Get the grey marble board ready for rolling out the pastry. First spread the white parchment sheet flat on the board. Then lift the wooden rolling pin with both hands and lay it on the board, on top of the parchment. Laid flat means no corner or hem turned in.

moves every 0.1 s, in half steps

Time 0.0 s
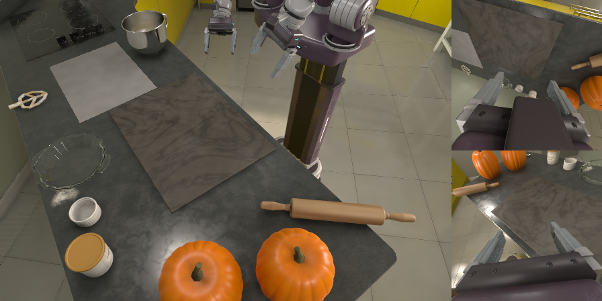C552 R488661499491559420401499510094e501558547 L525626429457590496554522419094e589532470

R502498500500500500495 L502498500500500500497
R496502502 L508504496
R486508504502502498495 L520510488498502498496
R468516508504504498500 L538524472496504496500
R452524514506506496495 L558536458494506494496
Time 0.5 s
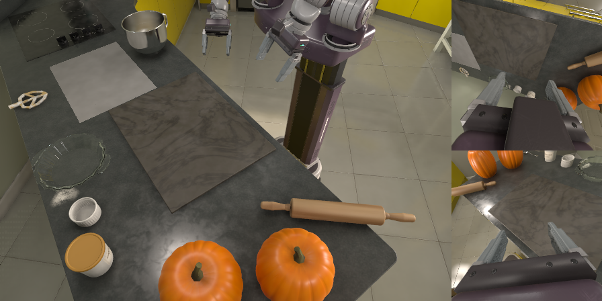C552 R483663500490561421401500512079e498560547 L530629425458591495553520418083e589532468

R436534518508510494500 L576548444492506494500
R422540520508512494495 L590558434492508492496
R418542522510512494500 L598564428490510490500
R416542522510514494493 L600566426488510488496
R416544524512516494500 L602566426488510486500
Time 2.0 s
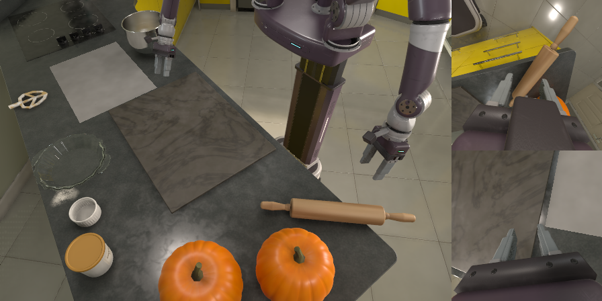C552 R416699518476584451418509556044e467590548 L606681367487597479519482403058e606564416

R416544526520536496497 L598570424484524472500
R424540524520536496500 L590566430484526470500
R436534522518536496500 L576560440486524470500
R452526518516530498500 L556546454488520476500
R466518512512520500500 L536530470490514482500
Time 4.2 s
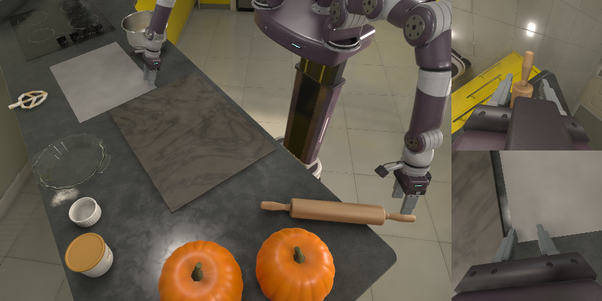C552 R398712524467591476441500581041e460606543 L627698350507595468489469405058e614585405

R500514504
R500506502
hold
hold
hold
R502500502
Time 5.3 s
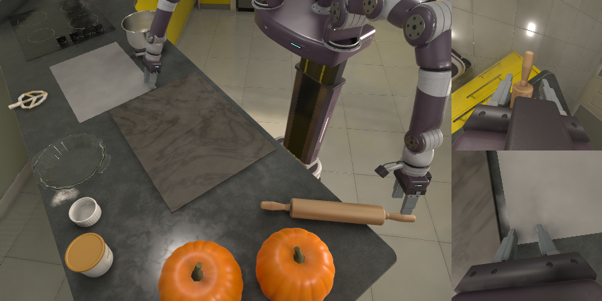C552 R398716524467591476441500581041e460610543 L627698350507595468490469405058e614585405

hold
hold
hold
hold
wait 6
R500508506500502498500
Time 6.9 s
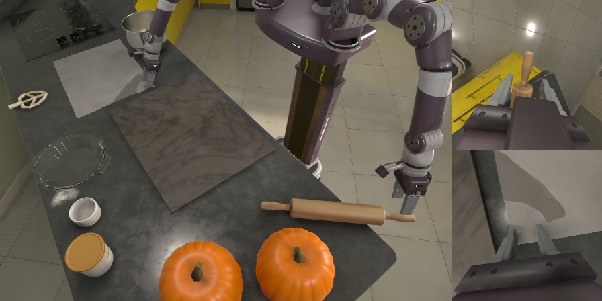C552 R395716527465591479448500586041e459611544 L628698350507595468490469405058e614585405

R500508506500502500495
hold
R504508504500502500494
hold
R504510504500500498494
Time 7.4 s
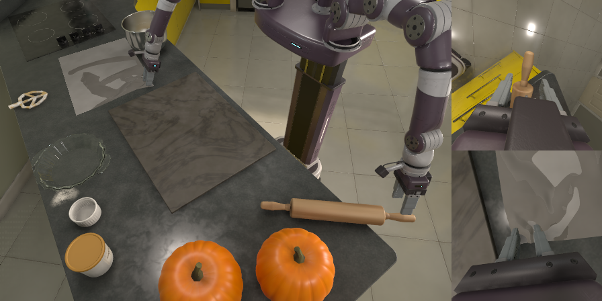C552 R395716527464591479449499586024e459611544 L627698350507595468490469405058e614585405

hold
R504508504500500498494
hold
R502508504500502500493
hold
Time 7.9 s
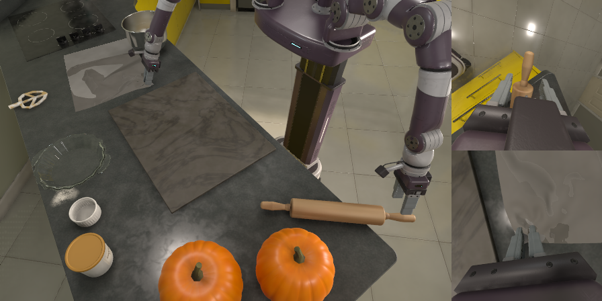C552 R395716528464591480450500586014e459611544 L628698350507595468490469405058e614585405

R504508504500500498494
R504508502500500498500
R504510502500502498495
hold
hold
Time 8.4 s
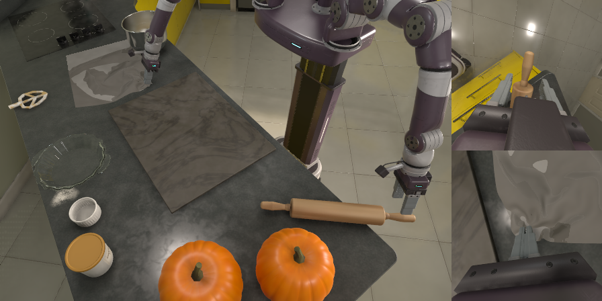C552 R395716528464591480450499587002e459611544 L628698350507595468490469405058e614585405

R506508504
hold
hold
hold
hold
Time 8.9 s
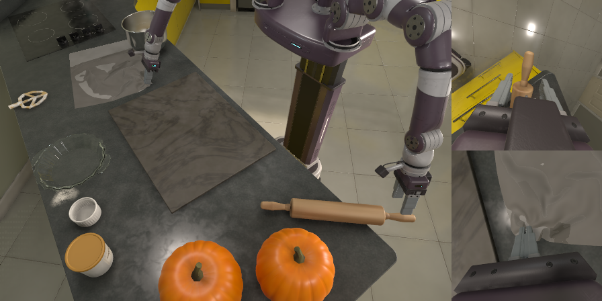C552 R395716528464591480450500587002e459611544 L627698350507595468490469405058e614585405

hold
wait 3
R500502498500500500500
R494496490
R484482478498500502500
R476468470498500504500
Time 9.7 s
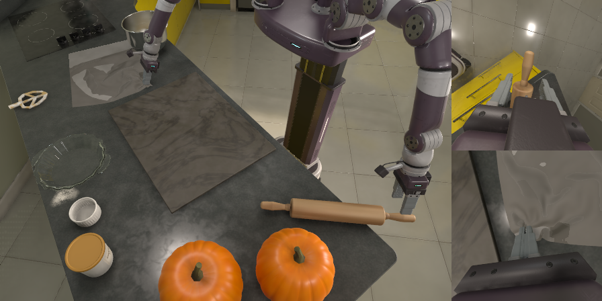C552 R393715525464591480450500587002e459610542 L627698350507595468489469405058e614585405

R470452460496502506500
R472442456496502508500
R476432452494502510500
R484430450494504512500
R496432448494504510500
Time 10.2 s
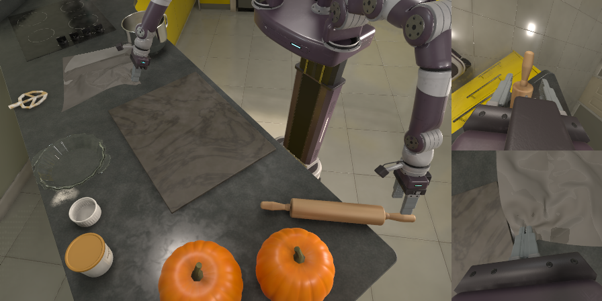C552 R386699513456587477452499588002e461602536 L627698350507595468489469405058e614585405

R508434446496504508500
R526442444496502506500
R542450444496500506500
R556462448498500504500
R566474454
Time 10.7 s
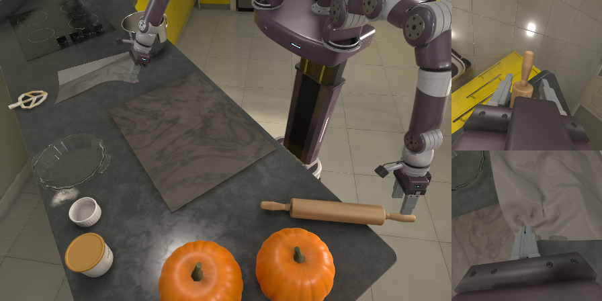C552 R392686498450583475454499589002e468587527 L627698350507595468489469405058e614585405

R568484460
R564488468
R548494478
R532498488
R516500496
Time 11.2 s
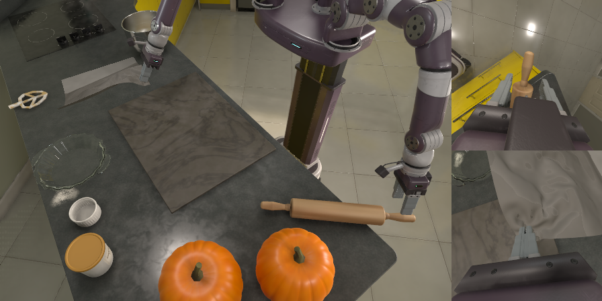C552 R407682488450583475454499589002e478582523 L628698350507595468490469405058e614585405

hold
hold
hold
hold
hold
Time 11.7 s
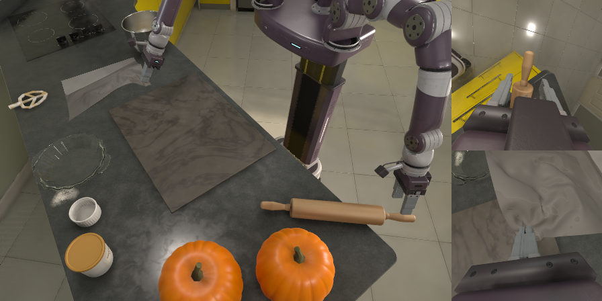C552 R408682488451583475454499589002e478582523 L627698350507595468489469405058e614585405

hold
hold
hold
hold
hold
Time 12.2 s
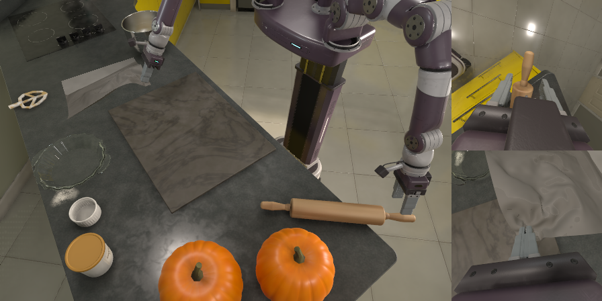C552 R408682488451583475454499589002e478582523 L627698350507595468490469405058e614585405

hold
hold
R514500500
R530502496
R554504490500498498500
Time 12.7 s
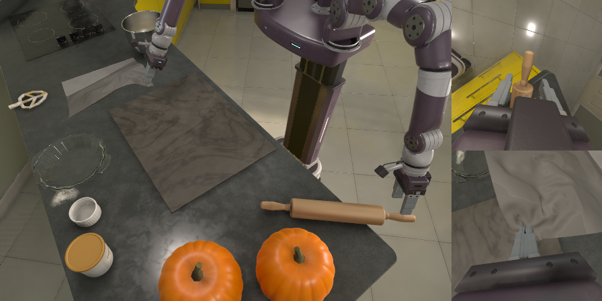C552 R411682487450583475454499589002e480582522 L627698350507595468490469405058e614585405

R576506484502498496500
R592510478502498496500
R602514476502498496500
R604514474502498494500
R604516470502498494500
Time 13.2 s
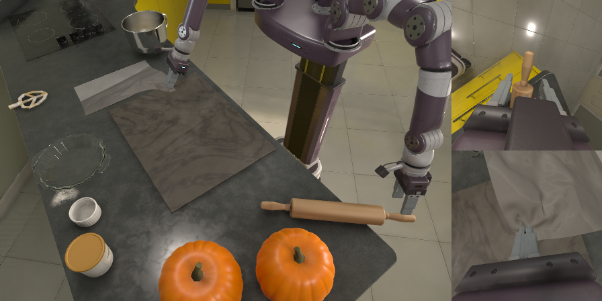C552 R437685480454585475452500588002e496582520 L628698350507595468490469405058e614585405

R600518462502496494500
R596522458504496494500
R594524452504496494500
R594524450502496494500
R592524448502496494500
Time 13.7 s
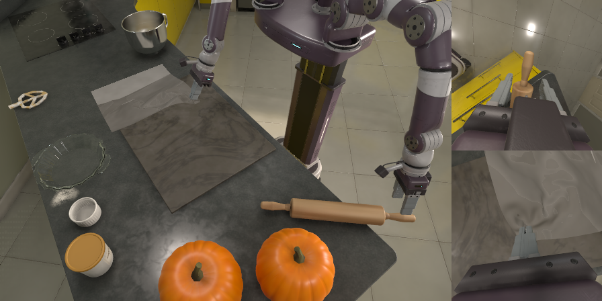C552 R460691468458588476450499587002e507582511 L627698350507595468490469405058e614585405

R590524448502496494500
R588526448502496494500
R586528448502498494500
R586530450502498494500
R584530450
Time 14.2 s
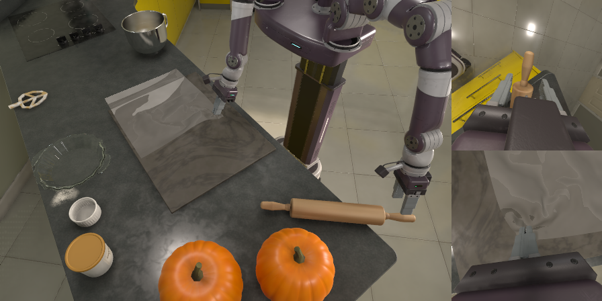C552 R486699452463590478448499585002e517586498 L627698350507595468490469405058e614585405

R582530450500498496500
R580530450502498496500
R574528452502498496500
R568526454
R560524456
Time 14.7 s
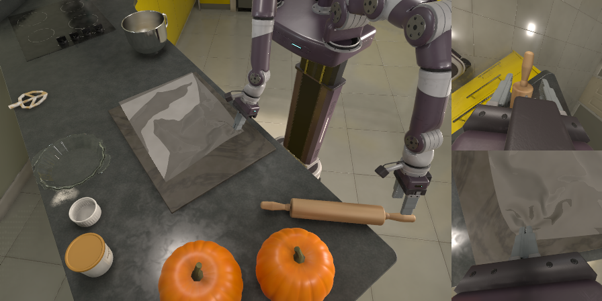C552 R505707438465591480447499585002e529594485 L627698350507595468490469405058e614585405

R554522460
R548518462498498498500
R542514468
R530510476
R520506484
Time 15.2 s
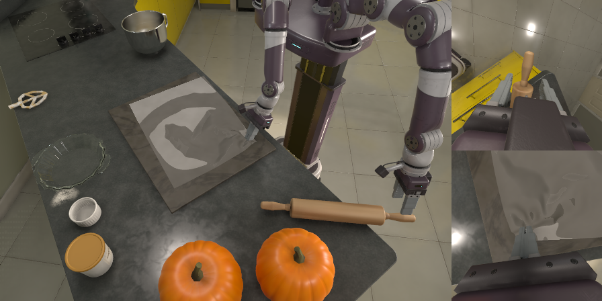C552 R516712429466592479447500585002e537601480 L627698350507595468490469405058e614585405

R510502494
hold
hold
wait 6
R500498502
R500500500
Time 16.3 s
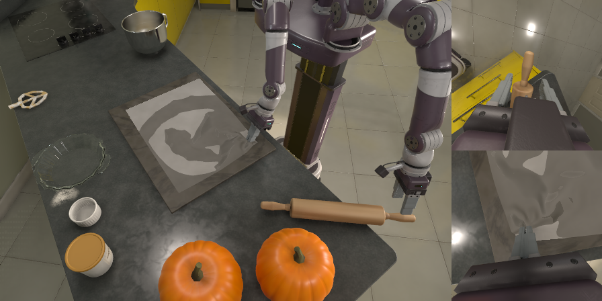C552 R517712429466592479447500585002e537601479 L627698350507595468490469405058e614585405

R500504498
R498506496500502500500
R498506494
R498506492500502500500
R496506492
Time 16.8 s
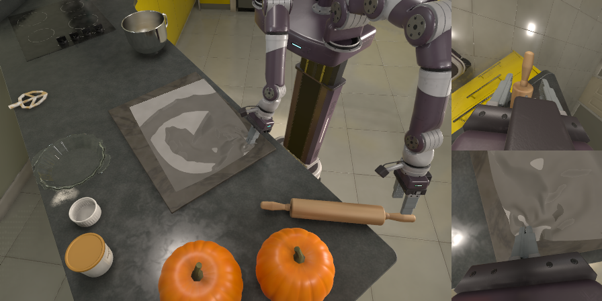C552 R517713426466592479448500585002e537603478 L628698350507595468490469405058e614585405

R496506494500502500500
R498506496500502500510
R498504500500500500507
R498504502500500500504
hold
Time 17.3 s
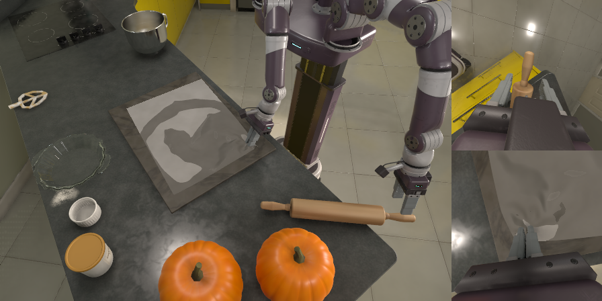C552 R516713425465591479449500586009e537604477 L628698350507595468490469405058e614585405

R500504504500500500515
hold
R500506506500502500507
hold
R500504506500500500508
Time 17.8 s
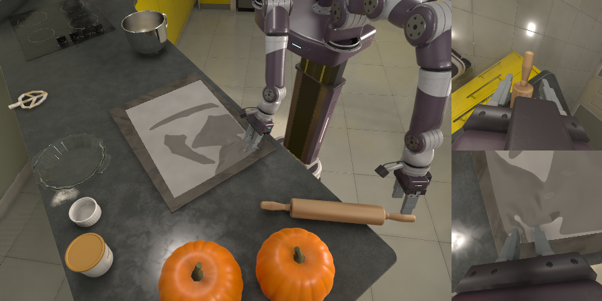C552 R516713425465591479449500586030e537604477 L627698350507595468490469405058e614585405

hold
R498506504502500500508
hold
hold
hold
R500500506
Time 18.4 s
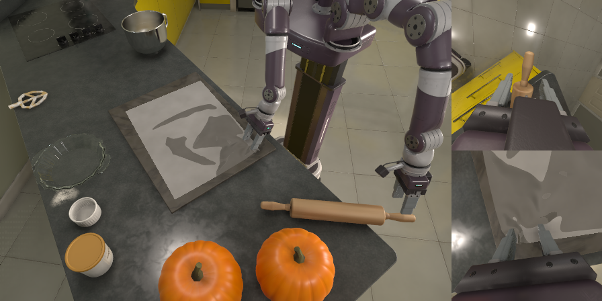C552 R516713425466592479449501586046e537604477 L628698350507595468490469405058e614585405

R500492506
R500480504500498500500 L500498502
R500470502496492502504 L500500502
R502464498492480504500 L500504502
R508462494488468506506 L500508500
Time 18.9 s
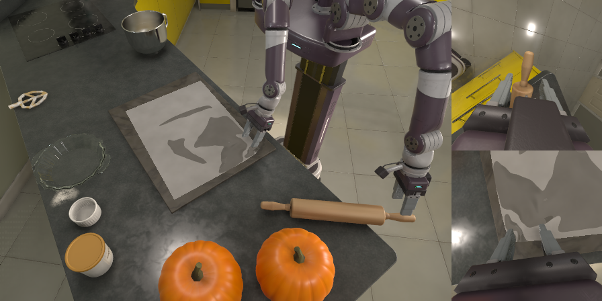C552 R516708424466590474443502582050e537599479 L627699350507595468490469405058e614585404

R514464488486454508500 L502514498
R522468484486442508503 L502518496
R530472480488434508500 L502520496
R538474478490430508500 L500520496
R542476478496430508500 L500520496
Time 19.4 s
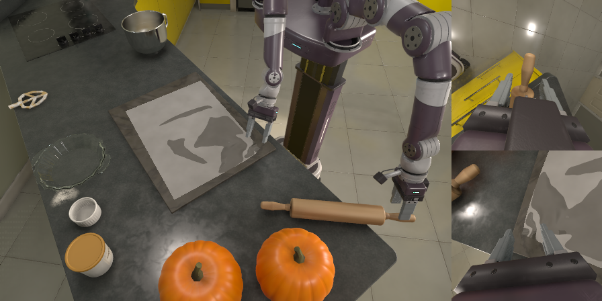C552 R523700419480584450409503542055e536596491 L628704348507595469490469405058e614591403

R544476478504430508500 L500520496
R544480478510430510500 L502522494
R542486480512434512500 L502522494
R530492486512448512500 L502516498
R518496492512464512500 L500508500
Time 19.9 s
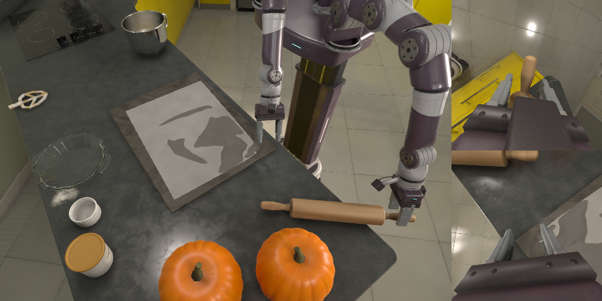C552 R533696413500587451402492484055e535591484 L628710346507595469489469405058e615597401

R514498496510472510500 L500504500
R512498498508474510500 L500506500
R512500498508476510500 L500506502
R510502500510478512500 L500506502
R506502500510478514500 L500504500
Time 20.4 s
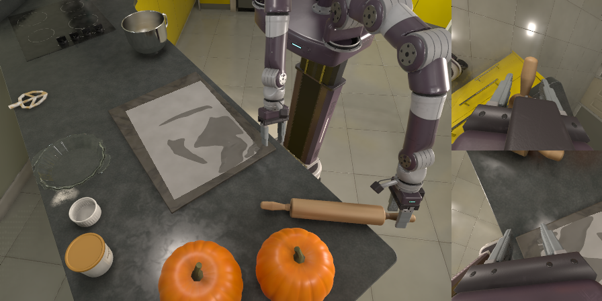C552 R537697412502592460410485460055e536586475 L628712346507595469490469405058e615599401

R504500496508478514500 L500502500
R502502498508480514500 L500504504
R502498498506482514500
R500500502504488510500 L500498502500500500460
R500500502502494504500 L500498502500500500460
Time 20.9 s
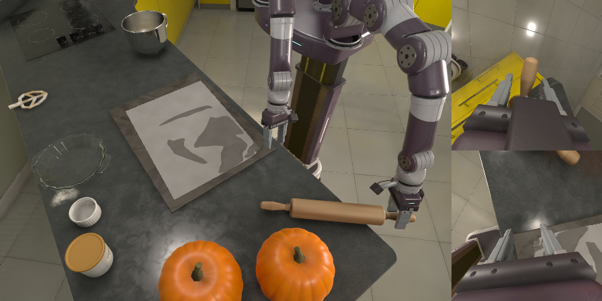C552 R538697411498594466419478445055e539588474 L628713345507595468490469405058e615600400

R500498502 L500498502500500500460
L500496504500500500473
hold
hold
L500496502
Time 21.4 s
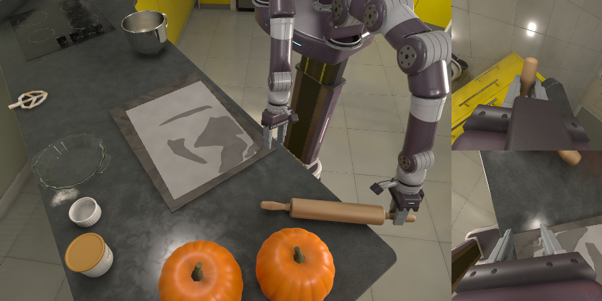C552 R537698411497594467420478444055e539589473 L628713345507595469489470405027e615600400

hold
hold
hold
hold
L500496504
L500494504
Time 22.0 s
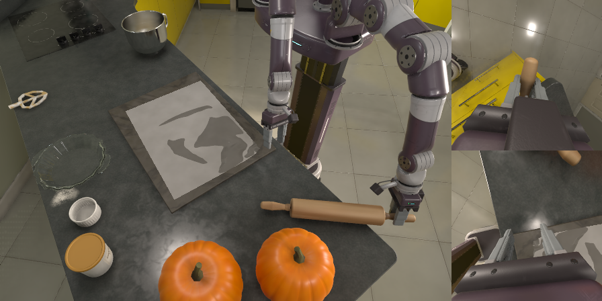C552 R537697411497594467420478444055e539589473 L628713345507595469489470405027e615600400

hold
hold
L496496498498504500500
L492496492498508500500
L486496486500516500500
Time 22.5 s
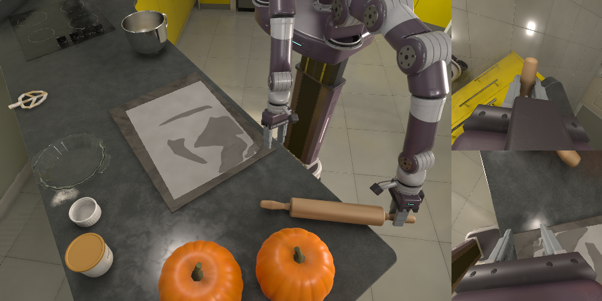C552 R538697411497594467420478444055e539589473 L628713344506595468487469406027e614600400

L480496478500522500500
L472498474500528500500
L466496472498530500500
L462498472498532500500
L458498474498534500500
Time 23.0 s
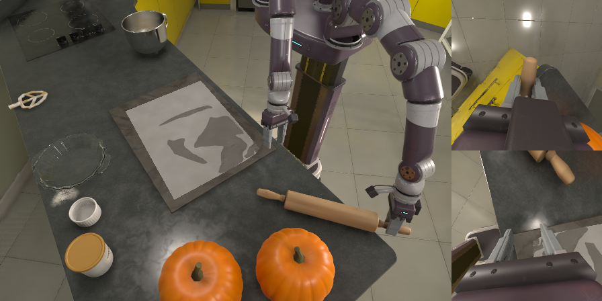C552 R537697411497594467420478444055e539589473 L621713337499595468467469411027e612605399

L454498478500534500500
L450498482500534500500
L446498484500532502500
L442498488500534502500
L440498490500534500500
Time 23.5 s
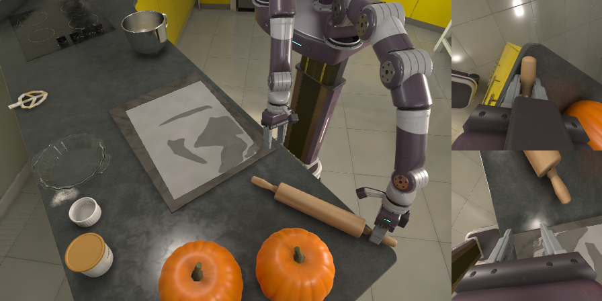C552 R537698411497594467420478444055e539589473 L606713331488595470440469426027e606610398

L440498492498532500500
L442498496498528500500
L448498500500526500500
L460498500500520500500
L474498502498512502500
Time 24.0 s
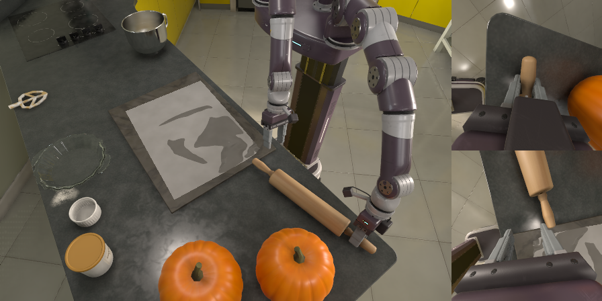C552 R537697411497594467420478444055e539589473 L592713329482595474424470443027e600613397

L488496502498506502500
hold
hold
R494500496498498500503
R486502486498494500500
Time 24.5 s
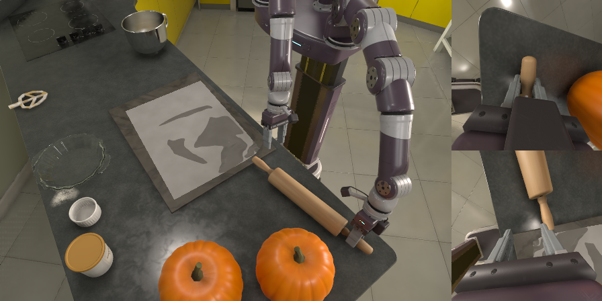C552 R537698411498594466420478444058e538589473 L591713329480594474423469445027e599614397

R474504472496488500500 L500498504
R466508462494484500500
R464516460494484500500
R470524462494488500500
R480532468496492500500
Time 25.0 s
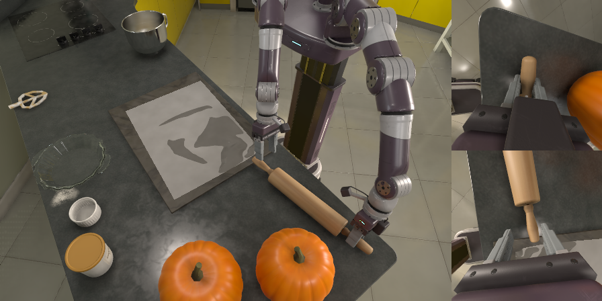C552 R529702401502593463428476435058e532599472 L591713329480594474423469445027e599614397

R490540474
R498544480498498502500
R500542484
R502532490498500500500
R500520496
